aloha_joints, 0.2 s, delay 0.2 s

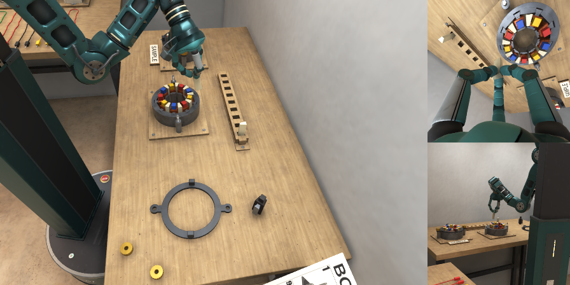R joints -46 11 118 -51 -113 -108, 394 188 169, 18 4 -98, -64 77 -8, 7, tips 0 -12 151, 10 6 151, -10 6 152. Torso joints 769. Base. Camera 510 -456 665, -4 62 -78, 99 13 5
[-0.796, 0.187, 2.057, -0.887, -1.974, -1.893, 0.04, 0.000, -0.012, 0.151, 0.010, 0.006, 0.151, -0.010, 0.006, 0.152, 0.769, 0.000, 0.000, 0.000]

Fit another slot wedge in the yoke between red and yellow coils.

[-0.868, -0.050, 2.358, -0.751, -1.972, -2.225, 0.00, 0.000, 0.003, 0.143, -0.006, -0.004, 0.141, 0.008, -0.006, 0.140, 0.769, 0.000, 0.000, 0.000]
